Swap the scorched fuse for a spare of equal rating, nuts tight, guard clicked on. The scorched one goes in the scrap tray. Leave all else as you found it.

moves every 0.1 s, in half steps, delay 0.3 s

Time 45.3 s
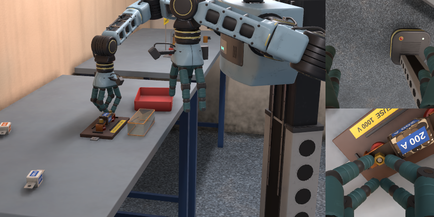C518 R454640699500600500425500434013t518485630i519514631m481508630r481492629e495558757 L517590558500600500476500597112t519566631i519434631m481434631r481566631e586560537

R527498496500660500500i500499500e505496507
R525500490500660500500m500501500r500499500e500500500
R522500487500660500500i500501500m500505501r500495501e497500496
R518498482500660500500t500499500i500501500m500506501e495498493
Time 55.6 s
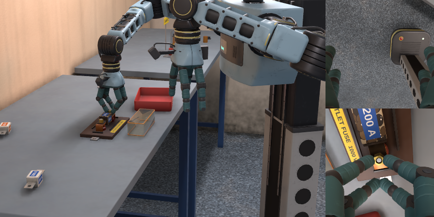C518 R459640700500600500405500531009t518486630i519512630m481506629r481494629e497557760 L517590558500600500476500597112t519566631i519434631m481434631r481566631e586560537

R488498494500388500500
Ri500485493
hold
hold
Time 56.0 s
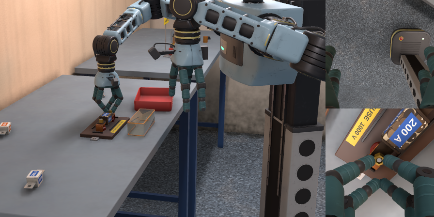C518 R455640699500600500415500447008t518487630i519511630m481506629r481494629e495557758 L517590558500600500476500597112t519566631i519434631m481434631r481566631e586560537

hold
hold
R503498504498502499500t500504499i500492497m500494497r500506497
R504498504498510499500t499500500i500501500m500501500r500501500
